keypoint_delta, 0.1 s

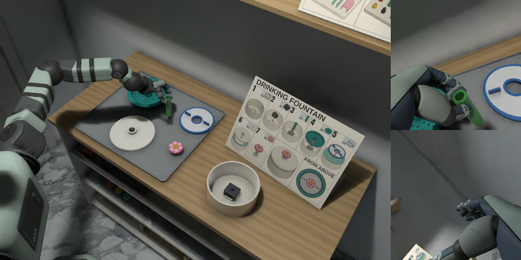R -73 851 166, 47 -16 87, 88 -4 -48, 81, tips 13 -10 103, 18 89 104, 3 90 105, -11 90 102. L -114 1080 1080, 40 91 -13, -31 -1 -95, 14, tips 13 -26 104, 20 -52 105, 5 -52 105, -8 -34 49. Camera 1193, 0 76 65, 100 0 0

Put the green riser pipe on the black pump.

R500500500 L505473495504500512496500486t502478492i498512496m500512495r500499499
